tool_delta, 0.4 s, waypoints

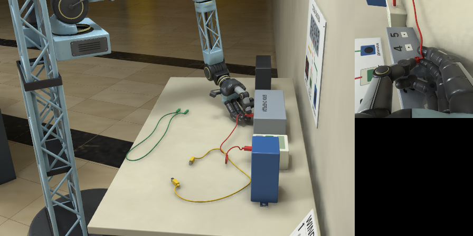R 249 743 1685, 40 39 -83, -13 92 36, 3, tips 0 -5 170, 30 15 178, 0 21 181, -30 -27 135. Base. Camera 1579, -2 41 91, 100 5 0

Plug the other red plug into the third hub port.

R501501499500500500529t500481501i500499500m500512500r500500500 B500500500
